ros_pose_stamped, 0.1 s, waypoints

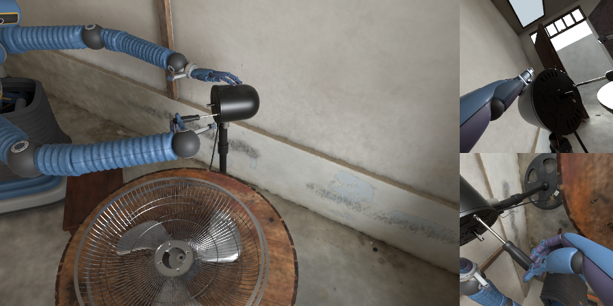R 878 -587 843, -1 100 4, -1 4 -100, 20, tips 13 27 144, 24 62 143, 6 62 144, -10 47 136. L 1055 -465 816, 32 -69 -65, -65 34 -68, 15, tips 62 -120 84, 30 -147 124, -13 -153 129, -20 -142 126. Camera 765 -1476 1616, 23 65 -73, 96 -29 5
right_pose: {position: {x: 0.8776, y: -0.5871, z: 0.8426}, orientation: {x: -0.693, y: -0.002, z: 0.006, w: 0.721}}
right_gripper: {position: 0.0205}
right_thumb: {thumb_x: 0.0131, thumb_y: 0.0268, thumb_z: 0.1441}
right_index: {index_x: 0.0245, index_y: 0.0621, index_z: 0.1432}
right_middle: {middle_x: 0.0065, middle_y: 0.0624, middle_z: 0.1435}
right_ring: {ring_x: -0.0104, ring_y: 0.0471, ring_z: 0.1361}
left_pose: {position: {x: 1.0554, y: -0.4650, z: 0.8157}, orientation: {x: 0.396, y: -0.818, z: 0.417, w: 0.005}}
left_gripper: {position: 0.0149}
left_thumb: {thumb_x: 0.0615, thumb_y: -0.1202, thumb_z: 0.0837}
left_index: {index_x: 0.0299, index_y: -0.1471, index_z: 0.1243}
left_middle: {middle_x: -0.0128, middle_y: -0.1530, middle_z: 0.1287}
left_ring: {ring_x: -0.0201, ring_y: -0.1420, ring_z: 0.1262}

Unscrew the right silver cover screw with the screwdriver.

right_pose: {position: {x: 0.8821, y: -0.5868, z: 0.8413}, orientation: {x: -0.696, y: -0.004, z: 0.004, w: 0.718}}
right_gripper: {position: 0.0054}
right_thumb: {thumb_x: 0.0164, thumb_y: 0.0537, thumb_z: 0.1411}
right_index: {index_x: 0.0210, index_y: 0.0420, index_z: 0.1351}
right_middle: {middle_x: 0.0053, middle_y: 0.0505, middle_z: 0.1379}
right_ring: {ring_x: -0.0104, ring_y: 0.0468, ring_z: 0.1360}
left_pose: {position: {x: 1.0492, y: -0.4674, z: 0.8013}, orientation: {x: 0.402, y: -0.827, z: 0.392, w: 0.022}}
left_gripper: {position: 0.0002}
left_thumb: {thumb_x: 0.0615, thumb_y: -0.1208, thumb_z: 0.0835}
left_index: {index_x: 0.0302, index_y: -0.1291, index_z: 0.1350}
left_middle: {middle_x: -0.0203, middle_y: -0.1387, middle_z: 0.1359}
left_ring: {ring_x: -0.0155, ring_y: -0.1306, ring_z: 0.1327}
